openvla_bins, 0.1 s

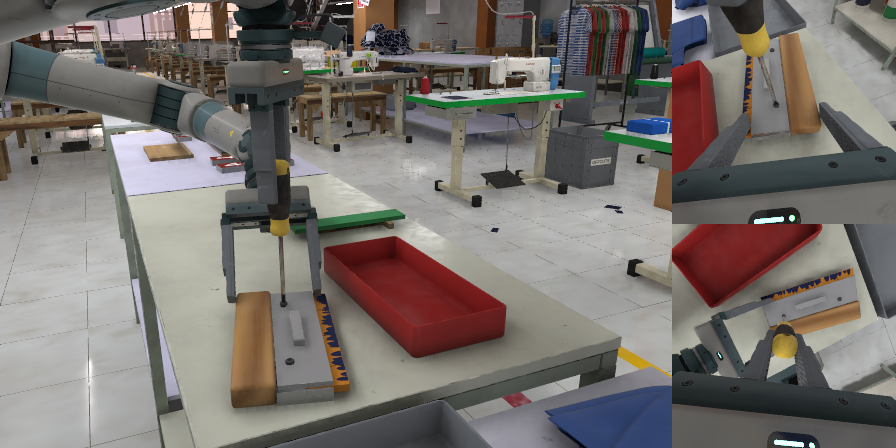R -81 -44 776, 2 95 31, -31 30 -90, 31. L -89 94 851, 12 85 -52, -99 7 -12, 111. Base. Camera 389, -2 -95 -31

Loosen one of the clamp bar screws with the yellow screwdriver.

128 128 127 128 87 115 0 128 128 128 128 128 128 213 128 128 128
